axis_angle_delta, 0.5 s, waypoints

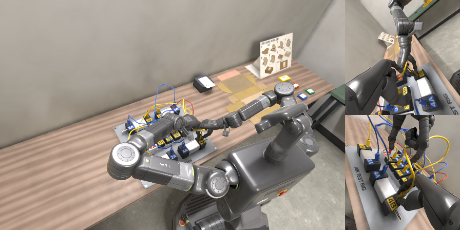R 359 39 892, -3 21 -98, 70 70 13, 6, tips 16 38 124, 24 56 125, 5 62 126, -10 43 56, -22 42 51. L 352 125 989, 6 -18 -98, -30 94 -19, 45, tips 15 -6 121, 15 -87 121, 6 -44 74, -10 -40 66, -22 -39 60. Base. Camera -169 534 1863, 57 -31 -76, -37 -92 10

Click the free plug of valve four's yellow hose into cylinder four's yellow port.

right position: 0.0 0.0 0.0; gripper: 0.0; thumb: 0.1 2.0 -0.8; index: -0.2 -0.9 -0.4; middle: 0.0 -1.3 -0.5; ring: 0.0 -0.1 0.0; little: 0.1 0.0 0.0
left position: 0.0 0.0 0.0; gripper: 9.6; thumb: 0.1 1.8 0.3; index: 0.6 -1.7 0.4; middle: -0.4 -5.3 5.1; ring: -0.4 -5.2 5.7; little: -0.5 -4.4 4.7
base: 0.0 0.0 0.0
